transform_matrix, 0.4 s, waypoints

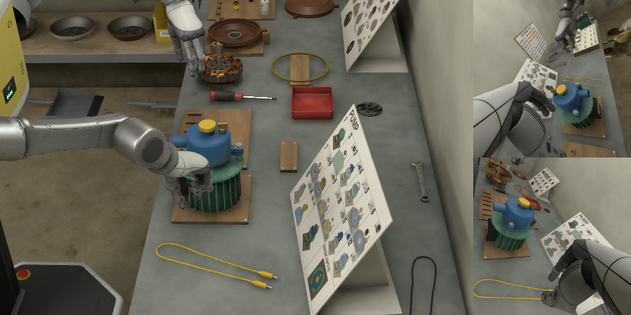R 582 -327 225, 0 0 -100, 71 70 0, 9, tips 16 32 134, 17 69 136, 7 47 81, -11 44 71. L 533 106 302, 2 -1 -100, -58 82 -2, 69, tips 12 -8 134, 25 -93 136, 7 -93 135, -11 -44 71. Base. Camera 798 -1569 1246, -7 80 -59, 100 6 -4
right matrix: -0.704 0.710 0.001 0.582 0.710 0.704 0.004 -0.327 0.003 0.004 -1.000 0.225; gripper: 0.009; thumb: 0.016 0.032 0.134; index: 0.017 0.069 0.136; middle: 0.007 0.047 0.081; ring: -0.011 0.044 0.071
left matrix: -0.817 -0.576 0.017 0.533 -0.576 0.817 -0.009 0.106 -0.009 -0.017 -1.000 0.302; gripper: 0.069; thumb: 0.012 -0.008 0.134; index: 0.025 -0.093 0.136; middle: 0.007 -0.093 0.135; ring: -0.011 -0.044 0.071
base: 0.000 0.000 0.000

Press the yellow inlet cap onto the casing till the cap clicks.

right matrix: -0.700 0.715 0.003 0.582 0.715 0.700 0.002 -0.328 0.000 0.003 -1.000 0.225; thumb: 0.015 0.033 0.134; ring: -0.011 0.044 0.070
left matrix: -0.714 -0.700 0.004 0.513 -0.700 0.714 -0.004 0.152 0.001 -0.006 -1.000 0.314; gripper: 0.068; thumb: 0.012 -0.009 0.134; index: 0.025 -0.093 0.135
base: 0.000 0.000 0.001
